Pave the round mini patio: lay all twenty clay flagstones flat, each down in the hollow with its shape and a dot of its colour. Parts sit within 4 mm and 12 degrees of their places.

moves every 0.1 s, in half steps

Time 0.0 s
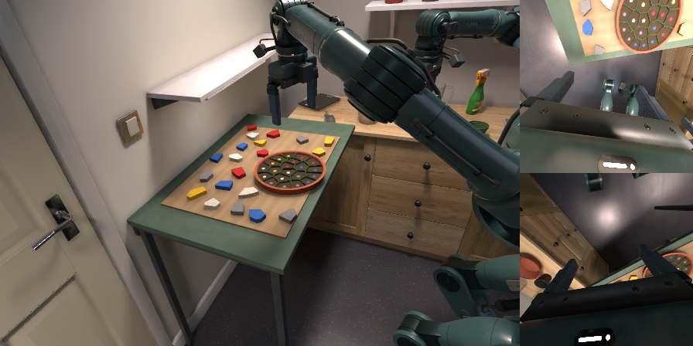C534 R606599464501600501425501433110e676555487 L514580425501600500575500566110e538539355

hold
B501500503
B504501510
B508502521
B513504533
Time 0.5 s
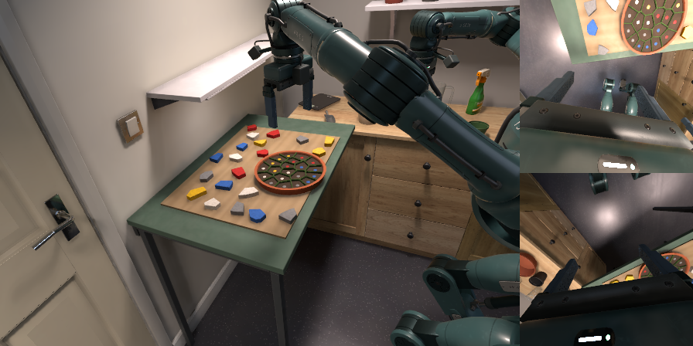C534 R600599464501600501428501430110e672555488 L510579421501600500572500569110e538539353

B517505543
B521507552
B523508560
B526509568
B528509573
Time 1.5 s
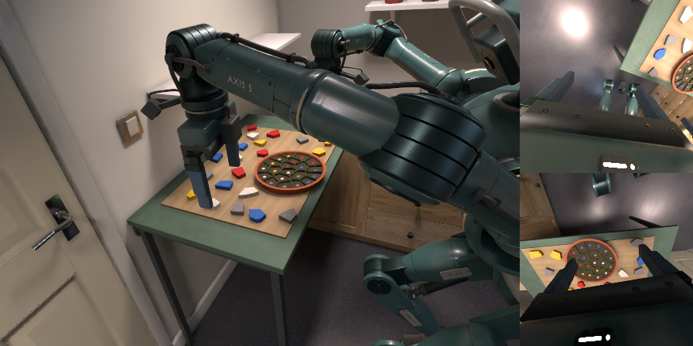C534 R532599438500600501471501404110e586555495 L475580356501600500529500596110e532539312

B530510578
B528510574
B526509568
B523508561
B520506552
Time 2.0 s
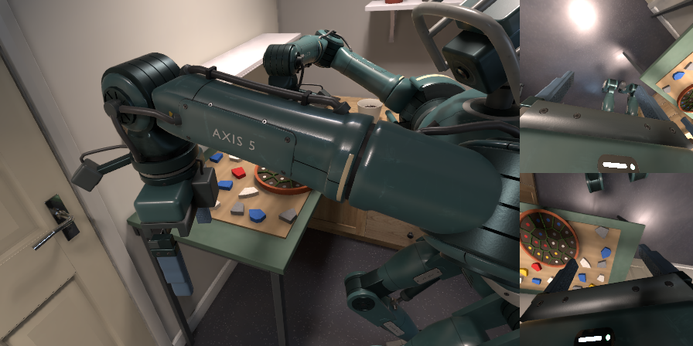C534 R508599415500600501494501400110e542555481 L470580322501600501506499600110e537539290

B517505543
B513504533
B509502523
B505501512
hold
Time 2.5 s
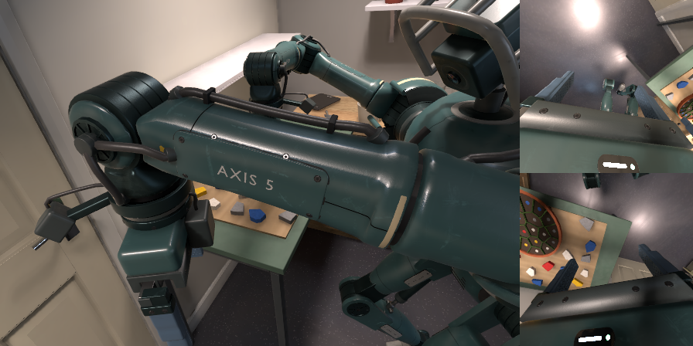C534 R498599403500600501505501400110e524555471 L471580306501600501495500600110e541539282

hold
hold
hold
hold
R495506513499514497493 L520498497
R492512529500528494500 L545496493
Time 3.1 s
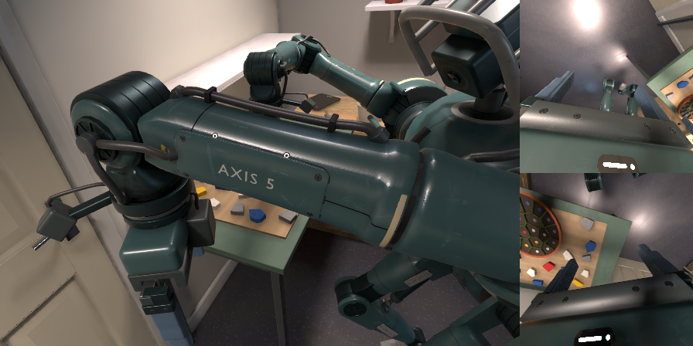C534 R498599404501600501502501400107e525556472 L472580306501600500495500600110e542539281

R488520545500546489493 L574492490
R484524556498560487493 L592492486e573492443
R481528565495568485493 L605492484e581500438
R478528569495570485493 L614490485e575522431
R476530568492572487493 L614490483
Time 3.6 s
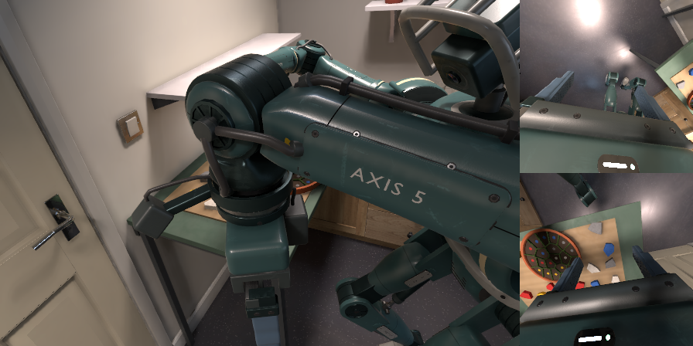C534 R494606418511599494451501413089e530562482 L496577303500600500495500600110e560540265

R477530566491574488493 L615490481
R476530568491574490493e540524548 L614490485e561544447
R474528567490572492493 L607490485
R472528567489572494493 L590492485
R472530567491572497493 L570494489
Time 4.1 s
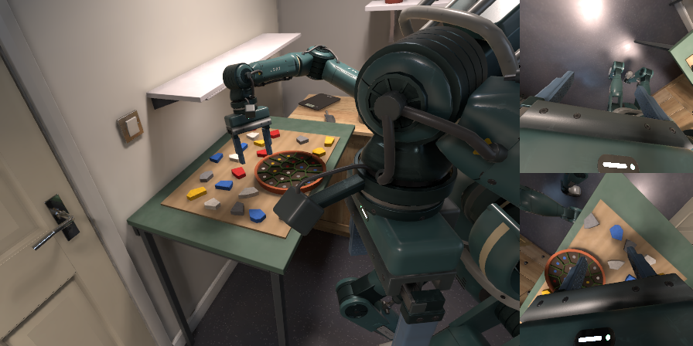C534 R488613434511597479410501456072e540569495 L522575298499600500495500600110e575550252

R472530568490572499493 L547496493
R472530568490572499493 L529498495
R471530570489572500493 L515498499
R469528570491572501493 L507498498
R468528572492574504495e543516522
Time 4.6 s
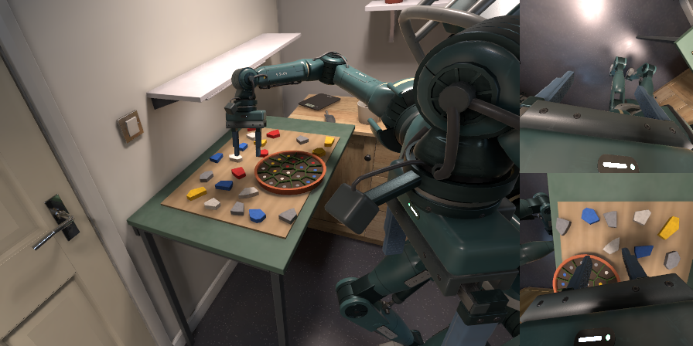C534 R480621454492594468404501527054e552577503 L531574297500600500495500600110e579554250

R468530572492574504500
R470528574492572506500
R469530576494572504500
R469530576496574505500
R471530577496574505500
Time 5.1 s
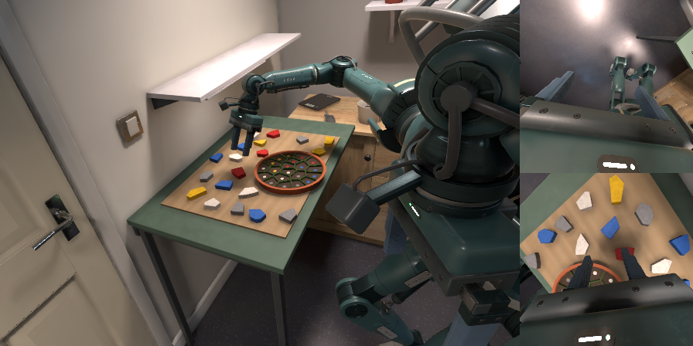C534 R472629473468592476441501581053e561581507 L531574297500600500495500600110e579554250

R472530579498574506500
R472530579498572506500
R473530577501572504500
R475530578501574504500
R475528576501572504500e481492493
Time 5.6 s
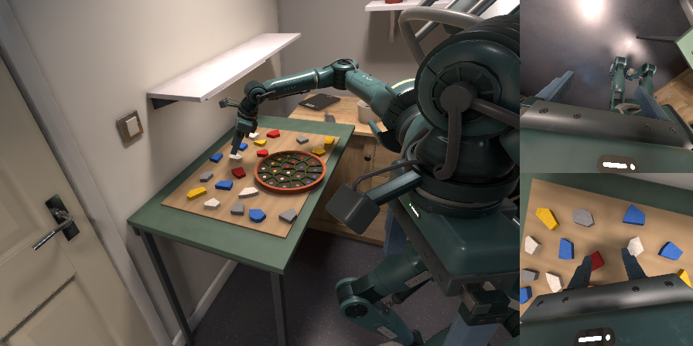C534 R465637494456590501503500600053e563584508 L531574297500600500495500600110e579554250

R478528575499568502500
R482522564499558502500
R489520549501546503500
R493512532502530501500
R495506520500518500500
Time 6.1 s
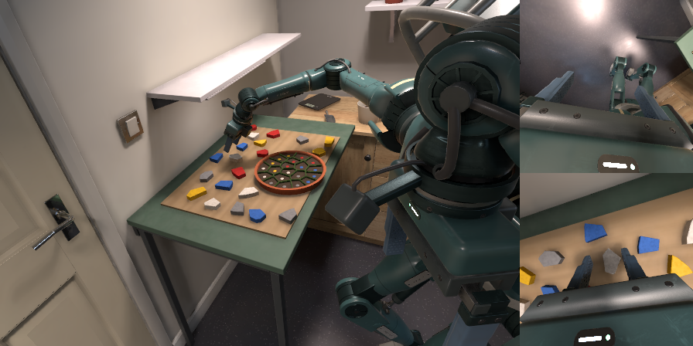C534 R461642508459589521546500589053e557582506 L531574297500600500495500600110e579554250

R497502509500510500500
hold
R500502500
R500502500500500500500
hold
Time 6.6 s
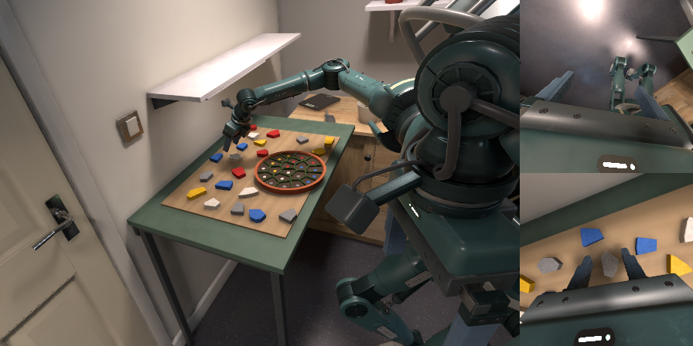C534 R460643510460589524552500585053e556582505 L531574297501600500495500600110e579554250

hold
R507518498
R512536496501500498500
R512542496
R505532498503500499500
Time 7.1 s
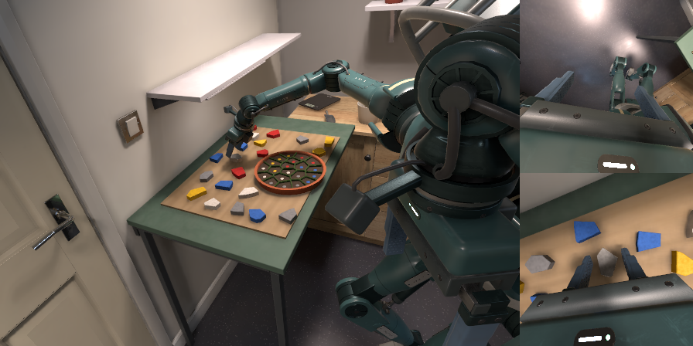C534 R462650509461589525552499585053e556583505 L531574297501600500495500600110e579554250

R503524499
R501514498500500500493
R500508500
R500504500500500500493
hold
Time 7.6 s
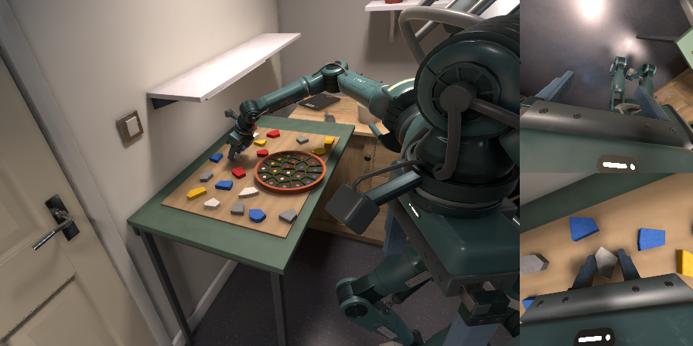C534 R462653509461589525552499585042e555584505 L531574297500600500495500600110e579554250

R500500500500500500493
hold
hold
R500484500
R501470498500496500493
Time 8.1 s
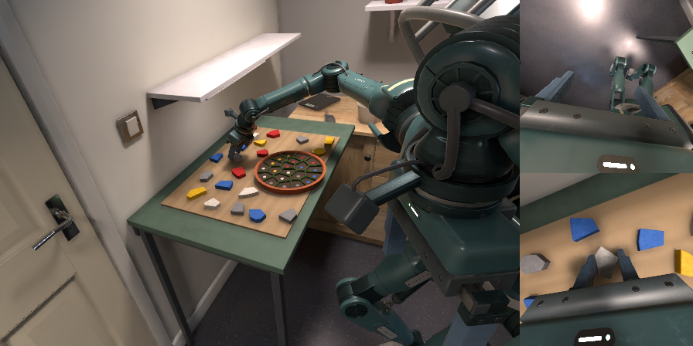C534 R462652509462589525552499585039e556584505 L531574297501600500495500600110e579554250

R505460491500486500504
R512460483500472500500
R519462471500454500500
R526468463500438500500
R530480458499430502500
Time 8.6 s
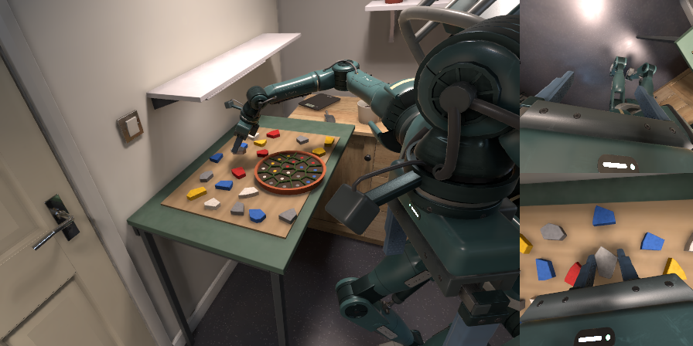C534 R466642504456589512523498597039e564585508 L531574297501600500495500600110e579554250

R531492456499426502500
R534500453500424500500
R534500453500424500500
R538500454500424500500
R538500454500424500500
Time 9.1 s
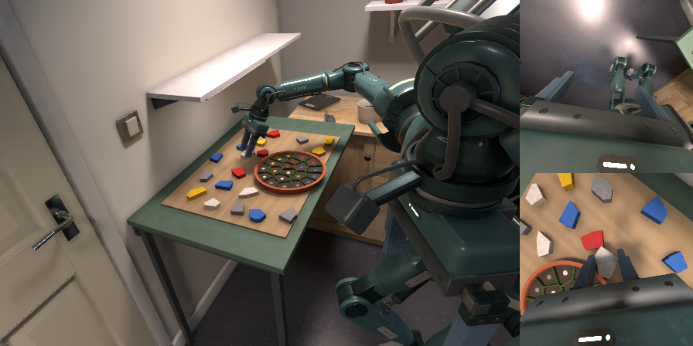C534 R476641490460589478451499587039e572587510 L531574297501600500495500600110e579554250

R539502455500424500500
R539502456500424500500
R541500457500422500500
R541500457500422500500
R543502458500424500500e477490494
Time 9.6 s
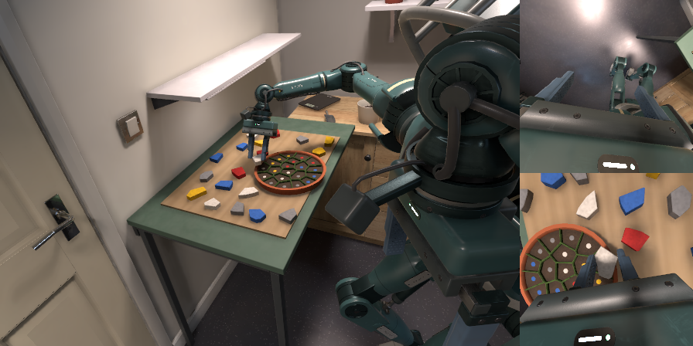C534 R486641479483589457407500536039e571587510 L531574297500600500495500600110e579554250

R542502460502424501500e474484495 Le500498500
R544502460502424501500
R543500462500424500500
R542502464501424498500
R542502466501424498500
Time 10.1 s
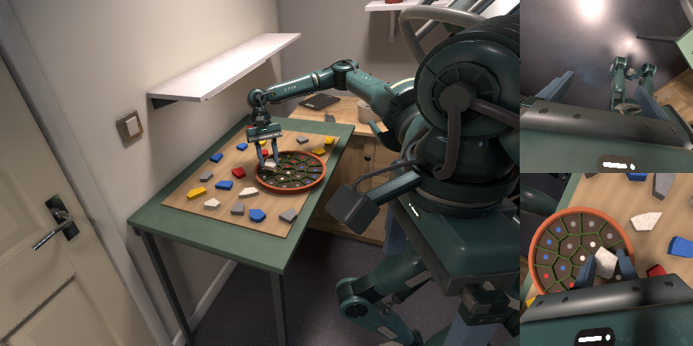C534 R498642469515589456405500468039e563584508 L531574297501600500495500600110e579553250

R542502466500426500500
R539504467500430500500
R533502473500440500500
R524502481500454500500e476486489
R515500488500470500500e486488493
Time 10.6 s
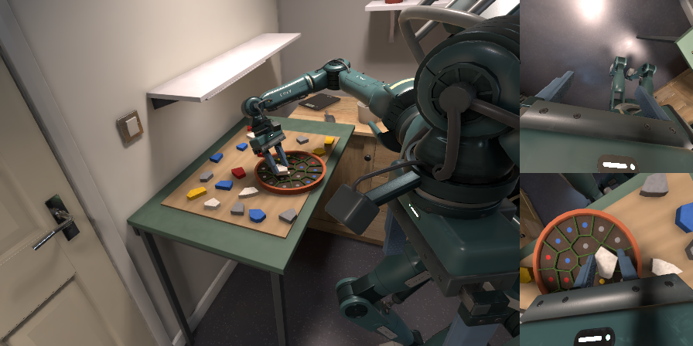C534 R506642462535589469433501426039e556582505 L531574297501600500495500600110e579554250

R509500493500482500500
hold
R503500499500496500500
hold
hold
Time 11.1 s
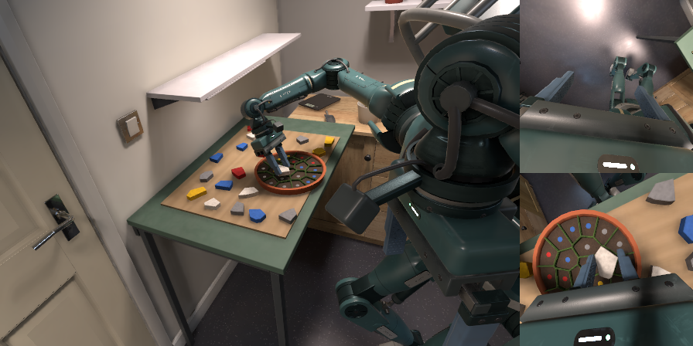C534 R507642461537589472440501420039e555581505 L531574297500600500495500600110e579554250

hold
R500510500
R502520501
R502524501
R500522500
R500516500
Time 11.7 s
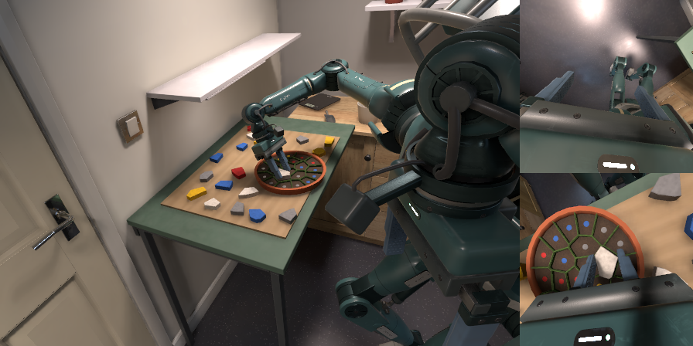C534 R507647461537588472440501420039e555582505 L531574297500600500495500600110e579554250

R500510500
R500506500
R500504500500500500510
R500502500500500500505
hold
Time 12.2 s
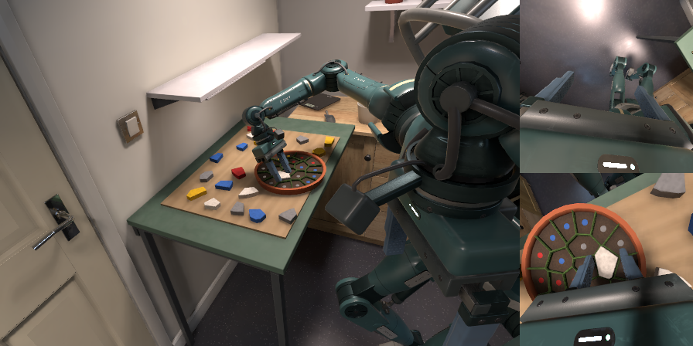C534 R507648461537588472440501420047e554583505 L531574297500600500495500600110e579554250

hold
hold
hold
R500480500
R496464499
R482466491502504501500
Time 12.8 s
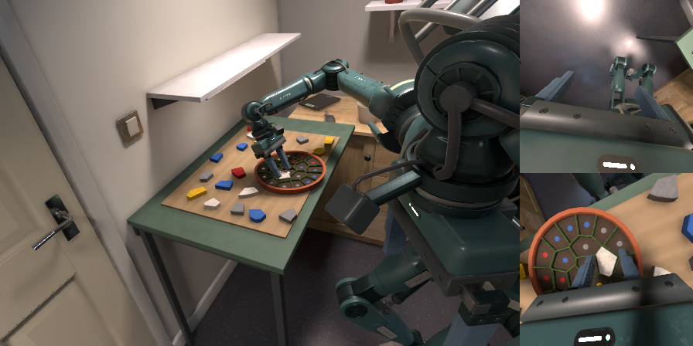C534 R507644461537589472439500420044e555582505 L531574297500600500495500600110e579554250

R466482484505512504531
R442494473509520510500
R425500465516526516500
R415506464525530524500
R412510467532530528500
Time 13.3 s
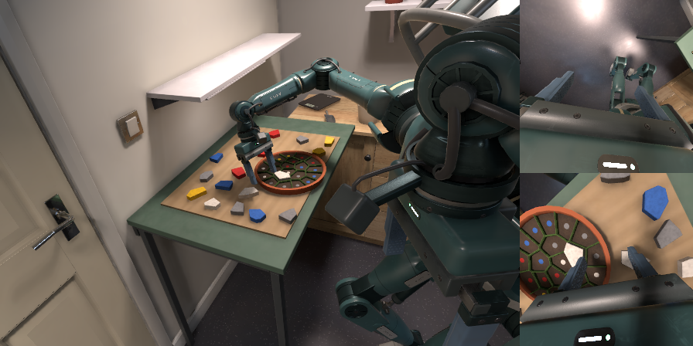C534 R489643454519596481424502435075e546579500 L531574297500600500495500600110e579554250

R423510473532526528500e453474466
R440510479529520525500
R462506487523514519500
R477504494515508512500
R488502498509504505500
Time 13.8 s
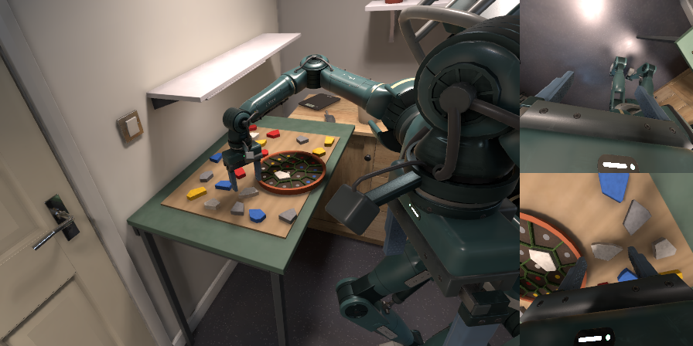C534 R477645450502600499416501446075e536574493 L531574297501600500495500600110e579554250

hold
hold
R500500500
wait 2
R499516502
R499530502
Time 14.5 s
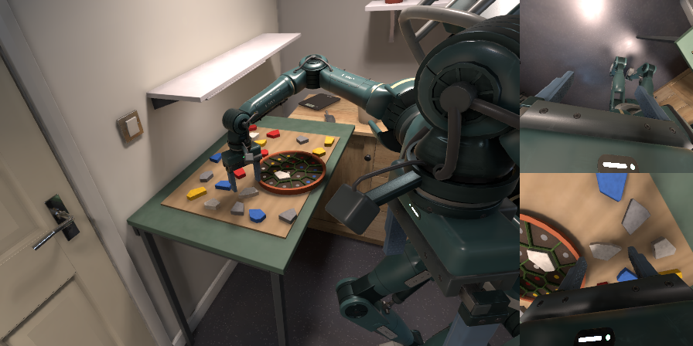C534 R477646450501600501415501447075e535575492 L531574297500600500495500600110e579554250

R499536502
R500530500
R500520500
R500512500499500502493
R500506500
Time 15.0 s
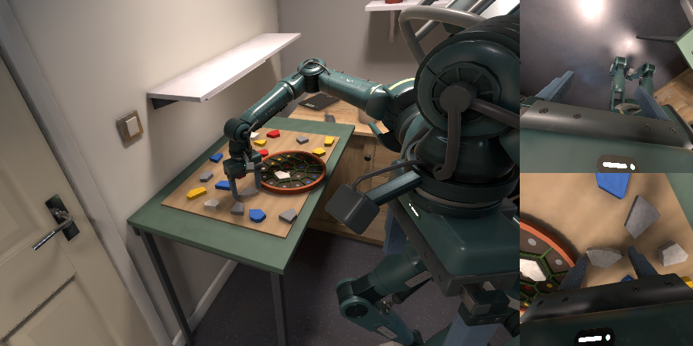C534 R477653450501600501415501447075e535577492 L531574297500600500495500600110e579554250

hold
R500502500500500500493
hold
R500500500500500500493
hold
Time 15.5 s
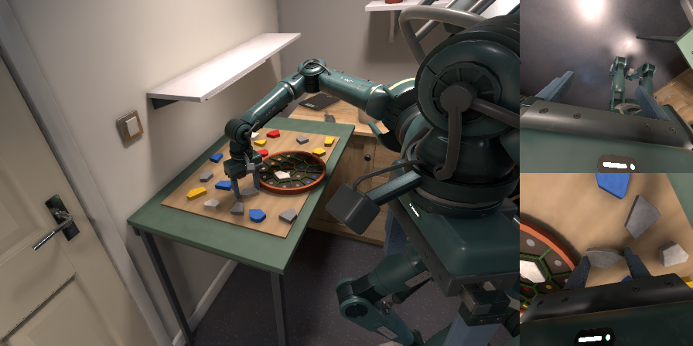C534 R477653450500600500415501447061e535577492 L531574297500600500495500600110e579554250

hold
hold
R500486500
R500470500500502500500
R502460505500514500500
R505460515500528500500
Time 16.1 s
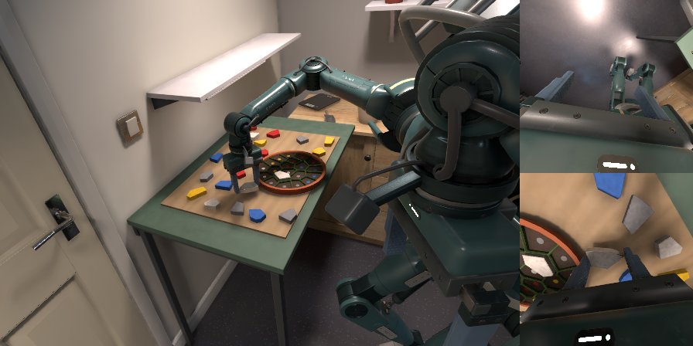C534 R477647451500600501412501452061e536576493 L531574297501600500495500600110e579554250

R510462527500544500500e523484514
R514468533501556498500
R515480537500566500500
R514494539500570500500
R516500540500570500500
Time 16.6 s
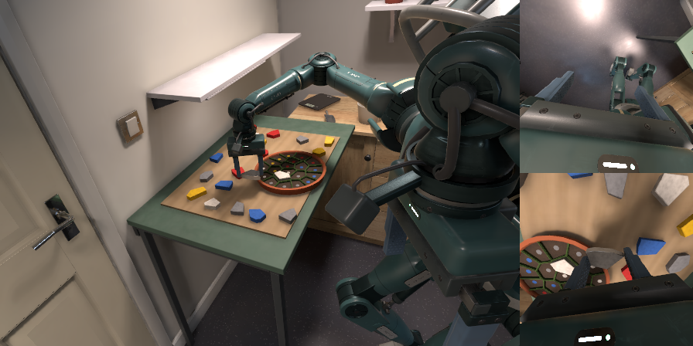C534 R481642460500600500400500505061e543574498 L531574297501600500495500600110e579553250

R516500540500570500500
R514500539500570500500
R514502539500570500500e525500513
R516502540500572500500
R516500540500572500500
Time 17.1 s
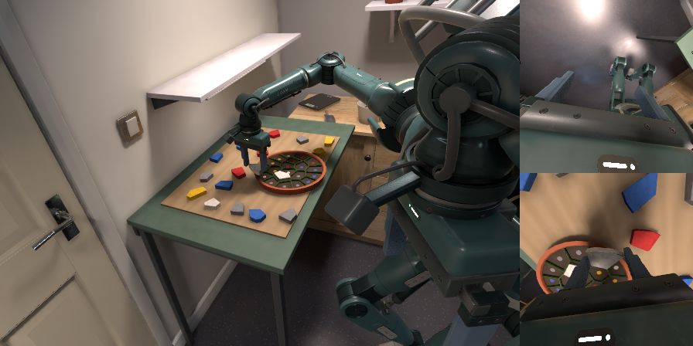C534 R485642470500600500424500564061e550576502 L531574297501600500495500600110e579554250

R515502541501570498500
R513502541501570498500
R514502539502570501500
R515502537502566501500
R513502530500556500500
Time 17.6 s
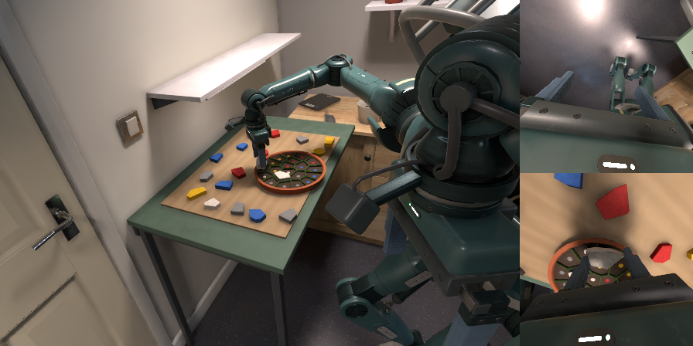C534 R488643480500600501475499597061e557579506 L531574297500600500495500600110e579554250

R508502524500544500500
R505502515500528500500
R505502510500516500500
R502500505500510500500
R501500503
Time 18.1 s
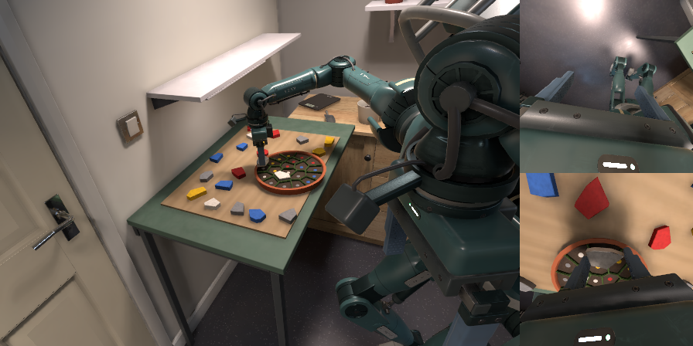C534 R490643483500600501495499600061e560580507 L531574297500600500495500600110e579554250

hold
hold
R500510500
R500520500
R500524500
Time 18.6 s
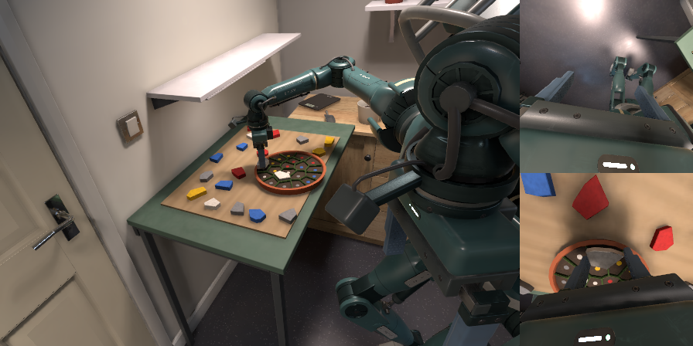C534 R490646483500600501495499600061e560581507 L531574297501600500495500600110e579554250

R500522500
R500516500
R500510500
hold
R501504498500500500510
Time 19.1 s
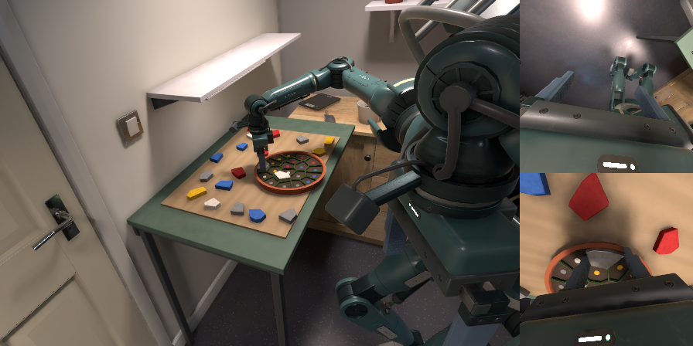C534 R490649483500600501495499600061e560582507 L531574297500600500495500600110e579554250

R501502498500500500505
R500500500
hold
hold
hold
R500482500
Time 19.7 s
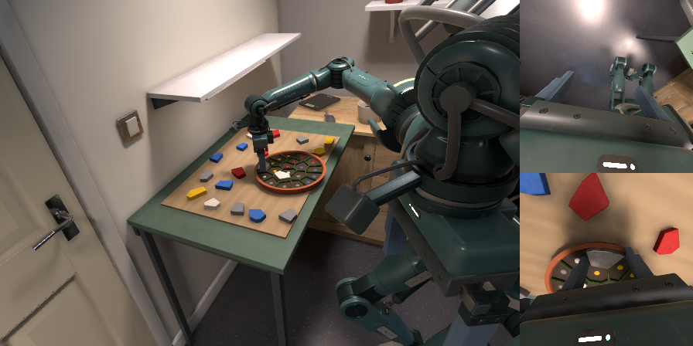C534 R490649483500600501495499600066e560582507 L531574297500600500495500600110e579554250

R494464498499498502500
R462466493497488520500
R427480489494478540500
R405496486493470544500
R402502484493468538500
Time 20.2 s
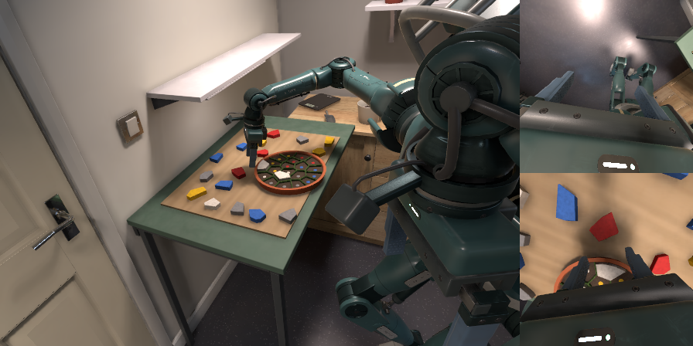C534 R477643481479598496481500598066e560581507 L531574297500600500495500600110e579554250

R422506485495474526500
R452506492497484514500
R476504496498492506500
R488502498499496502500
hold
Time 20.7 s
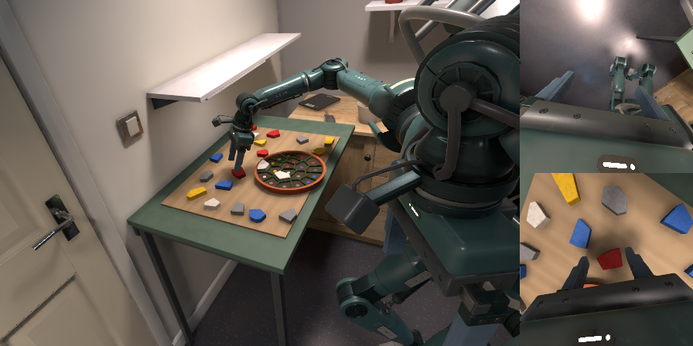C534 R465644479469594490467500595066e554581504 L531574297500600500495500600110e579554250

hold
hold
hold
R499516502
R499530502
R502536501
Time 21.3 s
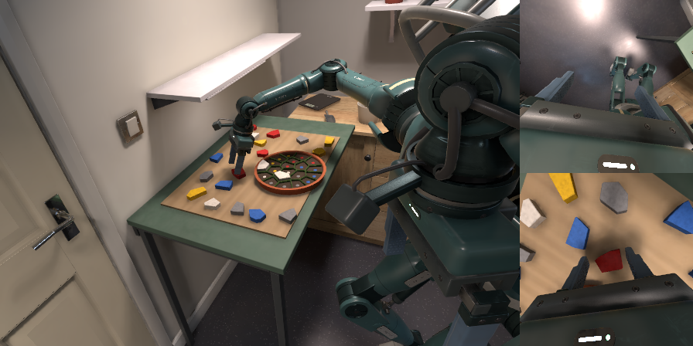C534 R465648479469594490467500595066e554582504 L531574297500600500495500600110e579554250

R501528498
R500520500
R500512500500500500493
R500508500
R500504500
